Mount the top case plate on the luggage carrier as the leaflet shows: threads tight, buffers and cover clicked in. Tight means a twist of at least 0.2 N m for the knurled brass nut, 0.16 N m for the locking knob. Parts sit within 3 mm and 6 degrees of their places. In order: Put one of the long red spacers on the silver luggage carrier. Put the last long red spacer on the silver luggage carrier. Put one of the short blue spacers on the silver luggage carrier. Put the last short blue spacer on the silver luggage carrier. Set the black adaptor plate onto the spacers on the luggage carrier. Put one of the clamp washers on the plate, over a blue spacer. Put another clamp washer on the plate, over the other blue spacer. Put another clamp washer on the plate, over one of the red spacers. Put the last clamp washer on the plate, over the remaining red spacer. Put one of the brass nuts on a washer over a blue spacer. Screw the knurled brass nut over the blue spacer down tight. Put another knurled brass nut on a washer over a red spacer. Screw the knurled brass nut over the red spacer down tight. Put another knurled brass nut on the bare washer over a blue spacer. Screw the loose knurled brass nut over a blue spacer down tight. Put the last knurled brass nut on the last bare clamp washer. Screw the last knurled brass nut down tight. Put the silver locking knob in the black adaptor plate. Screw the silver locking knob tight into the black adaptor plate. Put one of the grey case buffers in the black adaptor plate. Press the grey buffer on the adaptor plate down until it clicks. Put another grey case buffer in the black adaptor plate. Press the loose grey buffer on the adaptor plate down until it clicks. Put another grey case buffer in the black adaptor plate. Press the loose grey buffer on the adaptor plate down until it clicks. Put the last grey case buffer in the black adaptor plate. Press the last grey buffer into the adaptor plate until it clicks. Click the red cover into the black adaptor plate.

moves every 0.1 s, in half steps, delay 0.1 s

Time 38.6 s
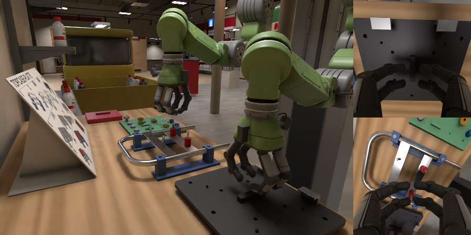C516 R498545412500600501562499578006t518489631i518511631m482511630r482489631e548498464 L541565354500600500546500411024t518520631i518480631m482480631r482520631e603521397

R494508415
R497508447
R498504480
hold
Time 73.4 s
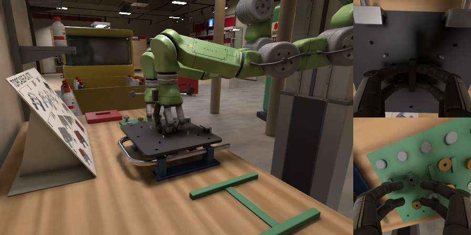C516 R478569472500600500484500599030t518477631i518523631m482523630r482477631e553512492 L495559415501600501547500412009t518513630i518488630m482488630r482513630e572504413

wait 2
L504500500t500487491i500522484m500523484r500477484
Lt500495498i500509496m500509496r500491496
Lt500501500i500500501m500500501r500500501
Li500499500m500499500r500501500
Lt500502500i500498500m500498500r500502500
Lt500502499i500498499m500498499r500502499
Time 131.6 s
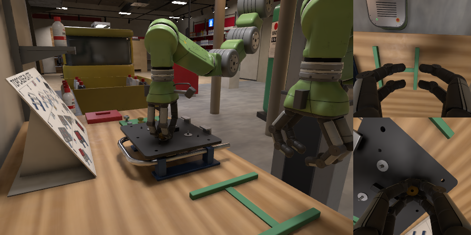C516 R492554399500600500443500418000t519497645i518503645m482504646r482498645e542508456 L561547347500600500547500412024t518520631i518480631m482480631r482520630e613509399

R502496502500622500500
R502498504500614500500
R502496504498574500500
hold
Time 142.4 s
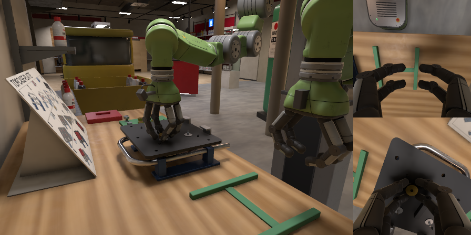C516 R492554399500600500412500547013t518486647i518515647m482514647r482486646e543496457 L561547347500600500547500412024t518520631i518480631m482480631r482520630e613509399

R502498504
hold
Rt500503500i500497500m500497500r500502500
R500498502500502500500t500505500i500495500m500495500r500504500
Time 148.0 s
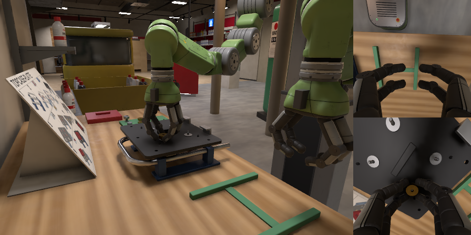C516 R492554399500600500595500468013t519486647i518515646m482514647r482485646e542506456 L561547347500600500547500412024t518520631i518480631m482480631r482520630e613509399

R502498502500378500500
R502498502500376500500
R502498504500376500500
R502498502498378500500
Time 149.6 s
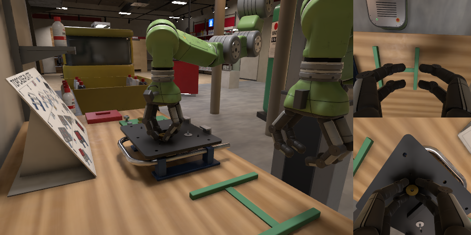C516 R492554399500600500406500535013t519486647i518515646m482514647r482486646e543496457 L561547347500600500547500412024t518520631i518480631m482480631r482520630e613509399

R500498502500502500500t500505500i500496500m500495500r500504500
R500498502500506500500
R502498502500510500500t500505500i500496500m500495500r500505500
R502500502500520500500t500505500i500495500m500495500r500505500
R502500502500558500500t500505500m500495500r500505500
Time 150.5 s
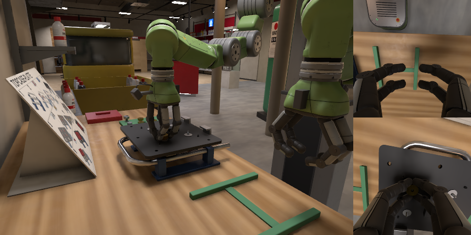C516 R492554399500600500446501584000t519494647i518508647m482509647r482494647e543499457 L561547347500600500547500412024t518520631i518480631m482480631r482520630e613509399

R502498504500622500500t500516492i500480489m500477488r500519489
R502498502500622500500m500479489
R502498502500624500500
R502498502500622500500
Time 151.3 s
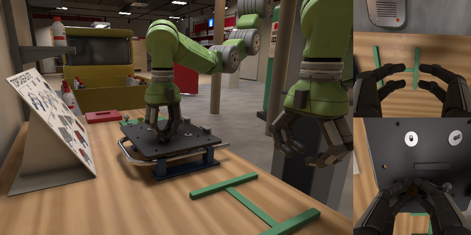C516 R492554399500600500593500537000t519496647i518506646m482506646r482495646e543505456 L561547347500600500547500412024t518520631i518480631m482480631r482520630e613509399

R502498502500624500500
R502498502500624500500t499514493
R502498502500622500500
R502498504500622500500
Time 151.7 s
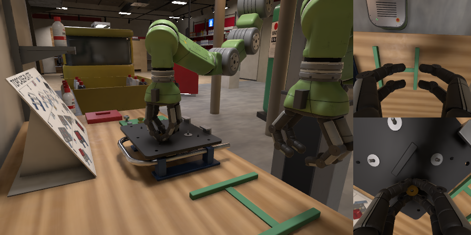C516 R492554399500600500587500451000t519496647i518506646m482506646r482495646e543506456 L561547347500600500547500412024t518520631i518480631m482480631r482520630e613509399

R502498502498622500500
R502498502498622500500
R502496502500622500500
R502498502500622500500
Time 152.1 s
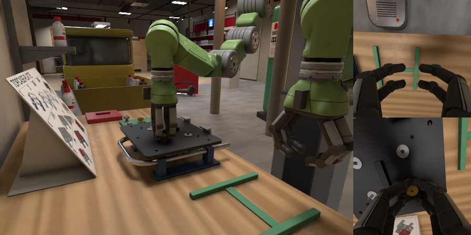C516 R492554399500600500506500400000t519496647i518506646m482506646r482495646e542508456 L561547347500600500547500412024t518520631i518480631m482480631r482520630e613509399

R502498502500622500500
R502496502498624500500
R502498502498622500500
R502498504500622500500
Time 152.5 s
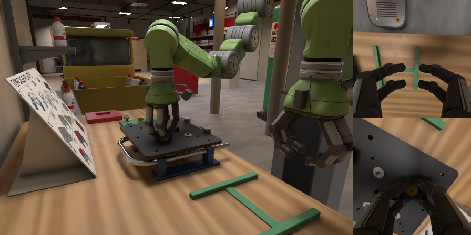C516 R492554399500600500435500424000t519498646i518504645m482506646r482495646e542509455 L561547347500600500547500412024t518520631i518480631m482480631r482520630e613509399

R502498504500614500500t499511494i500486493m500482491r500515492
R502496502500574500500t499512494i500485492m500482491r500513493
R500498502500530500500t499514493i500484492m500480490r500513493
R500498502i500483491m500478489r500514493
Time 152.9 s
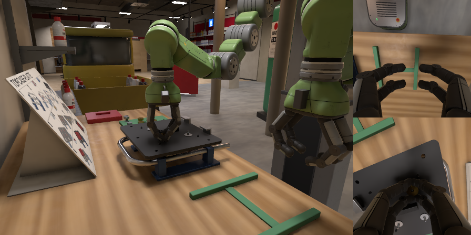C516 R492554399500600500400500491000t519495647i518504645m482507647r482499644e542510455 L561547347500600500547500412024t518520631i518480631m482480631r482520630e613509399

hold
Ri500483491m500479489
Rt500508495i500492494m500488492r500505496
Rt500493498i500507499m500504497r500489500
Rt500483499i500518501m500516499r500478502
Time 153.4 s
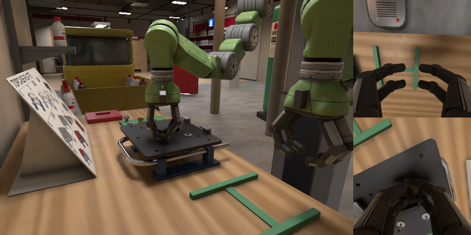C516 R492554399500600500400500491000t519494647i518505645m482506647r482499644e542510455 L561547347500600500547500412024t518520631i518480631m482480631r482520630e613509399

R502496502t499483500i500520502m500518501r500477503
Rt500487501i500516502m500515502r500478504
Rt500496501i500507501m500507501r500491502
Ri500502500m500502500r500498500
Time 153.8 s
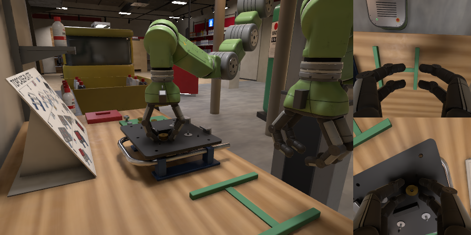C516 R492554399500600500400500491033t519476647i518524647m482524647r482474647e542510455 L561547347500600500547500412024t518520631i518480631m482480631r482520630e613509399

R502496502500498500500
R500488504500490500500i500499500
R500482504500476500500r500501500
R500482502500442500500
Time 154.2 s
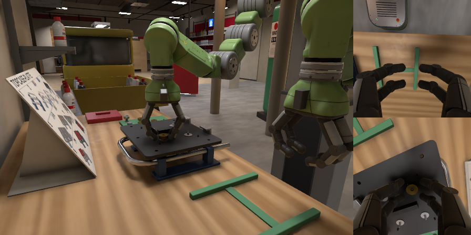C516 R492552399500600500401500483032t519476647i518524647m482524646r482476646e542509455 L561547347500600500547500412024t518520631i518480631m482480631r482520630e613509399

R500488500500410500500
R496494500500394500500
R492496497500390500500
R490496497500390500500
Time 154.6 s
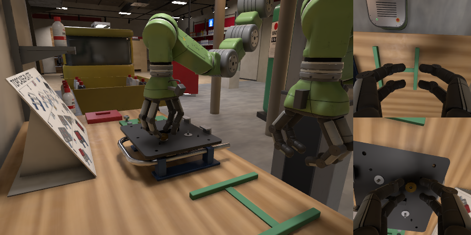C516 R491551398500600500436500423032t519476647i518524647m482524646r482476646e541507454 L561547347500600500547500412024t518520631i518480631m482480631r482520630e613509399

R492498495500390500500
R492500497500390500500
R494500497500390500500
R494502499498392500500
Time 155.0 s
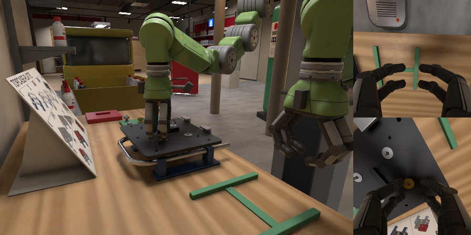C516 R489551397500600500511500401032t519476647i518524647m482524646r482476646e539504453 L561547347500600500547500412024t518520631i518480631m482480631r482520630e613509399

R496506500498402500500
R498514502500438500500
R502518502500476500500
R502514502
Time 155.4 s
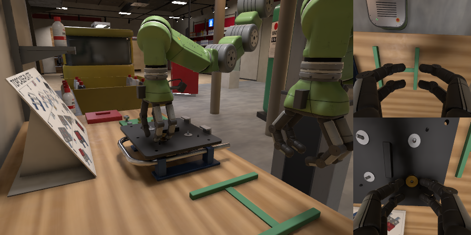C516 R488553397500600500555500416032t519476647i518524647m482524646r482476646e539503453 L561547347500600500547500412024t518520631i518480631m482480631r482520630e613509399

hold
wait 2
Rt500506500i500495500m500495500r500505500
R502498504500502502500
Rt500506500i500495500
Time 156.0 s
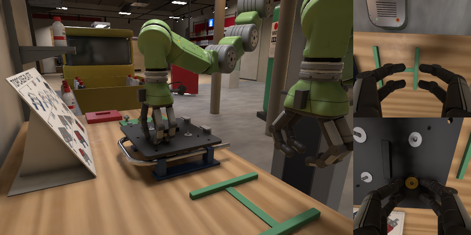C516 R488555396500600500555500416030t519477647i518523647m482523646r482477646e539504453 L561547347500600500547500412024t518520631i518480631m482480631r482520630e613509399

R502498502500502500500t500501499i500498500m500495500r500505500
R502498502500504500500i500500499m500495500r500505500
Rt500501499
R502498502500502500500t500501500m500495500r500505500
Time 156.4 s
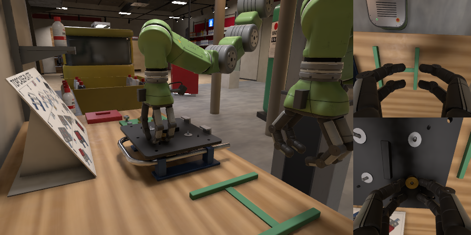C516 R488555397500600500553500415024t519480647i518520647m482517646r482483646e540504453 L561547347500600500547500412024t518520631i518480631m482480631r482520630e613509399

R500496502500502500500m500495500r500505500
Ri500501500m500495500r500505500
R502498504500502500500m500495500r500505500
R502498504500504500500m500495500r500505500
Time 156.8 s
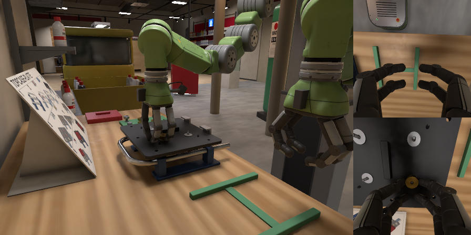C516 R488554397500600500552500415025t519480647i518521646m482511647r482489647e539504453 L561547347500600500547500412024t518520631i518480631m482480631r482520630e613509399

Rm500495500r500505500
R502498502498502500500t500502499m500498500r500503500
R502498502498502500500t500515495i500482494m500483491r500517491
R502498502500502500500t500527487i500464482m500467477r500533477
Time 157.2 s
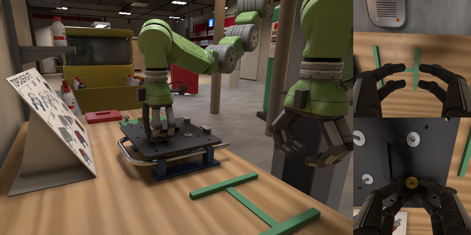C516 R488554397500600500550500414026t519480647i518522646m482507647r482493647e539504454 L561547347500600500547500412024t518520631i518480631m482480631r482520630e613509399

R502498502t500535479i500455471m500458464r500542464
Rm500459466r500540466
Rt500534480i500456471m500459466r500541466
R502498502500502500500
R502498504500516500500
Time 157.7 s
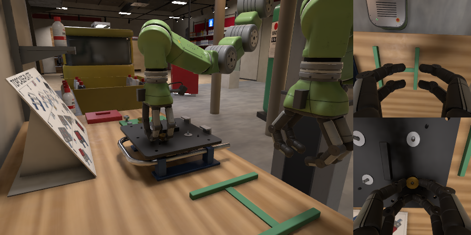C516 R488555397500600500550500413019t519484646i518519645m482505645r482496645e539504454 L561547347500600500547500412024t518520631i518480631m482480631r482520630e613509399

R499496506500532500500
R499498506500540500500
R499498506500542500500
R501496508500542500500
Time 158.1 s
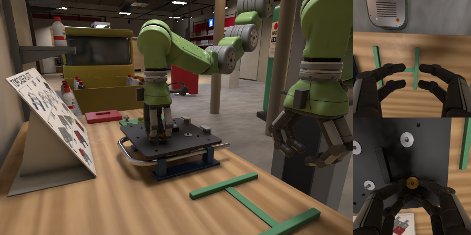C516 R488555398500600500534500406019t518483646i518519645m482505645r482496645e539505454 L561547347500600500547500412024t518520631i518480631m482480631r482520630e613509399

R501496506500540500500
R500498504500530500500
R502496504498518500500
R502496502
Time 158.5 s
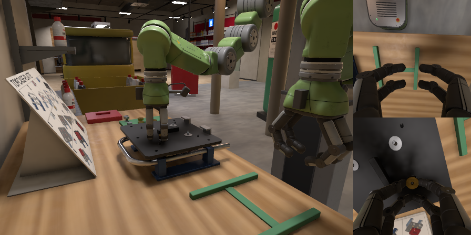C516 R488555399500600500508500400019t518483646i518519645m482505645r482496645e539506455 L561547347500600500547500412024t518520631i518480631m482480631r482520630e613509399

R500498500500504500500
hold
hold
R502496502500512500500
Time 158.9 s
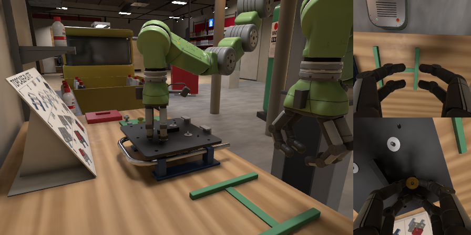C516 R488555399500600500506500400019t517483646i518519645m482505645r482496645e539506455 L561547347500600500547500412024t518520631i518480631m482480631r482520630e613509399

R502496504500522500500
R502498504500520502500
R502496502500514502500
R502496502500508500500
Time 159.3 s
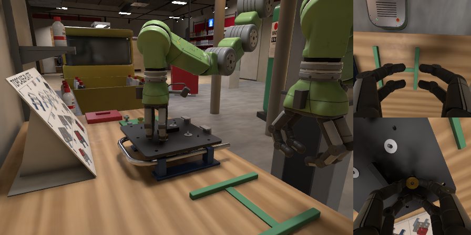C516 R488555399500600500496500400019t517483646i518519645m482505645r482496645e540506455 L561547347500600500547500412024t518520631i518480631m482480631r482520630e613509399

Ri499455471
Ri499455471
Ri499455471
R500498502500504500500i498455471
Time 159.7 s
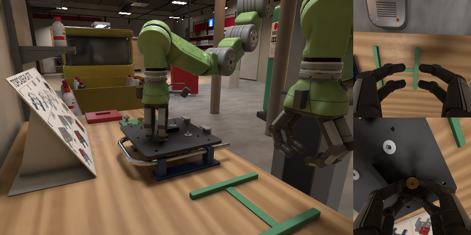C516 R488555399500600500494500400019t517483646i518519645m482505645r482496645e540506455 L561547347500600500547500412024t518520631i518480631m482480631r482520630e613509399

R502498502500512500500i498455471
R502496504498520500500i498455471
R502498504498520500500i498455471
R500498502500516500500i498455471
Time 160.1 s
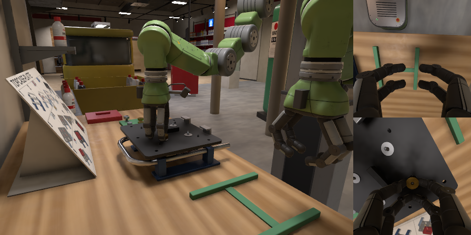C516 R488555400500600500486500401019t517483646i518519645m482505645r482496645e540507455 L561547347500600500547500412024t518520631i518480631m482480631r482520630e613509399

Ri498455471
Ri498455471
Ri498455471
Ri497455471
Rt502526487i498464481m500467477r500533477
Rt501509497i499486496m500487494r500513494
R502494504t500499500i500500501m500500501r500500501
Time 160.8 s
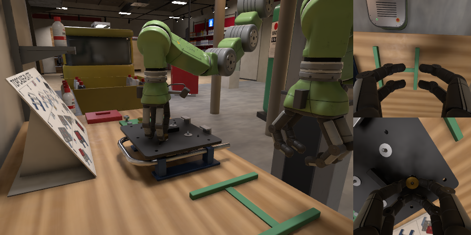C516 R488555400500600500482500402020t517483646i518519645m482505645r482496645e539507455 L561547347500600500547500412024t518520631i518480631m482480631r482520630e613509399

R501478512i500501500m500500499r500500499
R497464528500498500500i500499499m500499499r500501499
R492468562500490500500
R489482591500482500500t500501500i500498500m500502500r500498500
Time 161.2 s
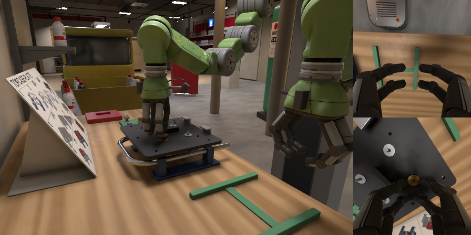C516 R487550403500600500483500401022t517482646i518520646m482507646r482493646e540507459 L561548347500600500547500412024t518520631i518480631m482480631r482520630e613509399

R487490607500478500500t501502500m500508500r500492500
R487492609502478500500i500498501m500508501r500492501
R487496611502478498500i500497501r500493501
R487498615502478498500t500500501
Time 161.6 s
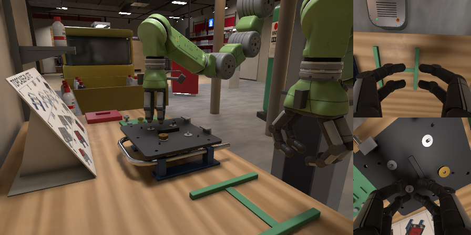C516 R485548422499600499496499400019t518484646i518519646m482512646r482488646e542511468 L561547347500600500547500412024t518520631i518480631m482480631r482520630e613509399

R487506615502476498500i500498500
R487514615502476500500m500501500
R487522611502478500500
R488526605502478500500
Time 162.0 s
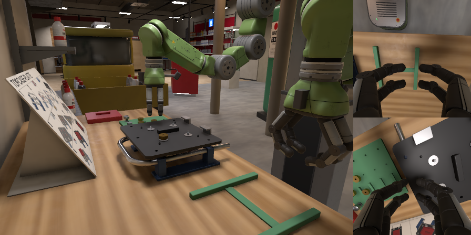C516 R482549445499600499512499401017t518484647i518516647m482515647r482485646e546513481 L561547347500600500547500412024t518520631i518480631m482480631r482520630e613509399

R488532599502478498500
R488536597502480498500
R489538593502480500500
R489536593502480502500
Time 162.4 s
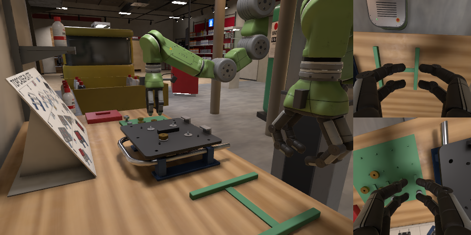C516 R479555466500600499527499404016t518484647i518516647m482516646r482485646e549516490 L561547347500600500547500412024t518520631i518480631m482480631r482520630e613509399

R489534593502480502500
R491536592502480500500
R492530578502484500500
R494524562500490500500
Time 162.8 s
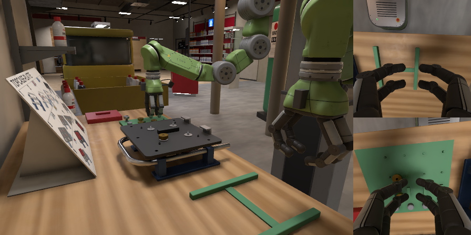C516 R477564488500600499543499410016t518484647i518516647m482516646r482485646e551520497 L561547347500600500547500412024t518520631i518480631m482480631r482520630e613509399

R496512536
hold
hold
hold
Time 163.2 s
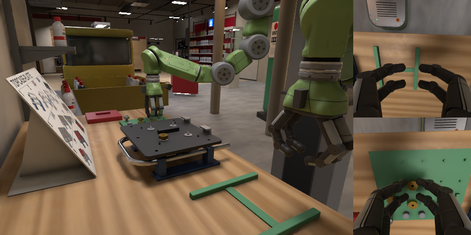C516 R476566494500600499545499411016t518484647i518516647m482516646r482485646e551520499 L561547347500600500547500412024t518520631i518480631m482480631r482520630e613509399

hold
hold
hold
R502498498
hold
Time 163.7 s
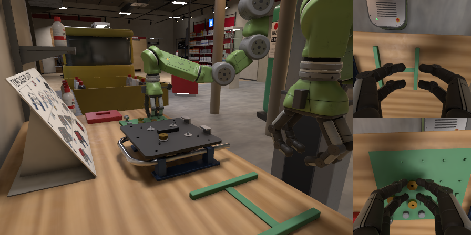C516 R476566494500600500545500411016t518484647i518516647m482516646r482485646e551520499 L561547347500600500547500412024t518520631i518480631m482480631r482520630e613509399

hold
hold
R502512500
R502524502
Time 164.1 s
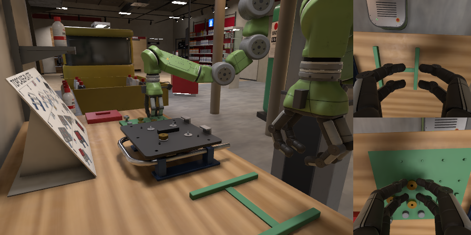C516 R476567494500600500545500411016t518484647i518516647m482516646r482485646e551521499 L561547347500600500547500412024t518520631i518480631m482480631r482520630e613509399

R502526500
R502520500
R502512500
hold
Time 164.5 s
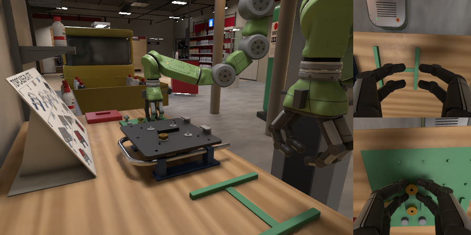C516 R476572493500600500545499411016t518484647i518516647m482516646r482485646e552522499 L561547347500600500547500412024t518520631i518480631m482480631r482520630e613509399

hold
Rt500503500i500497500m500497500r500502500
Rt500505500i500495500m500495500r500505500
Rt500506500i500495500
Rt500505500i500495500m500495500r500505500
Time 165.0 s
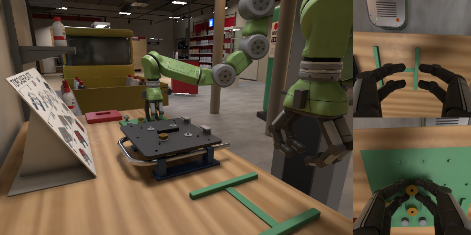C516 R476572494500600500545500411008t518488647i518512647m482512647r482488646e552522499 L561547347500600500547500412024t518520631i518480631m482480631r482520630e613509399

Rt500505500i500495500m500495500r500505500
Rt500505500i500495500m500495500r500505500
Rt500501500i500495500m500499500r500505500
Rt500502499i500497499m500497499r500503499
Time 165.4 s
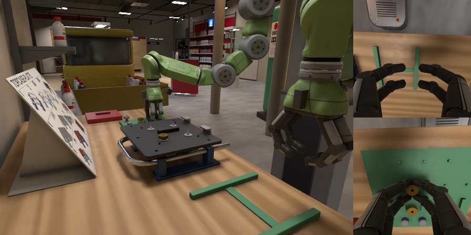C516 R476572494500600500545500411000t518492647i518508647m482509647r482492647e552522499 L561547347500600500547500412024t518520631i518480631m482480631r482520630e613509399

Rt500506497i500492496m500492496r500507496
Rt500510496i500488494m500487494r500511494
R502496498500496500500t500509496i500488494m500487494r500512494
R505478488500482500500t500509496i500487494m500487494
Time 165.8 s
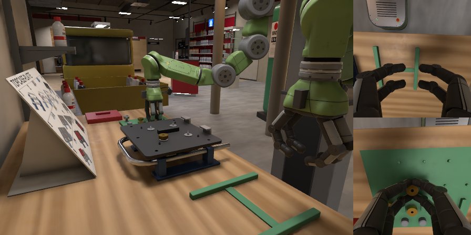C516 R476572493500600500546500411000t518494646i518507646m482507646r482494646e552522499 L561547347500600500547500412024t518520631i518480631m482480631r482520630e613509399

R513460475500464502500r500512495
R523452450500432502500
R533454427502402500500
R537454415502388500500
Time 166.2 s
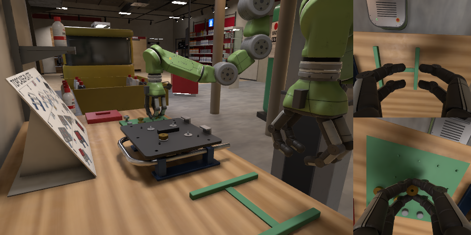C516 R479564486499600500574500433000t519494646i518506646m482506646r482494646e553520497 L561547347500600500547500412024t518520631i518480631m482480631r482520630e613509399

R537454415500386498500
R535454415500386498500
R535456415498386498500
R537460415498386500500
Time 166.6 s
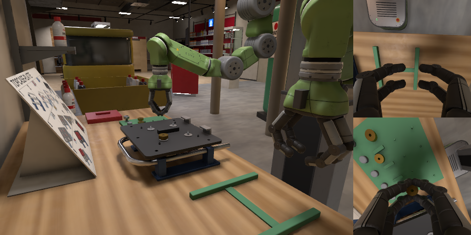C516 R486555468499600501600500509000t519494646i518506646m482506646r482494646e556514492 L561547347500600500547500412024t518520631i518480631m482480631r482520630e613509399

R539462415498388500500
R539468411500388500500
R539476409500386500500
R539484409500386498500
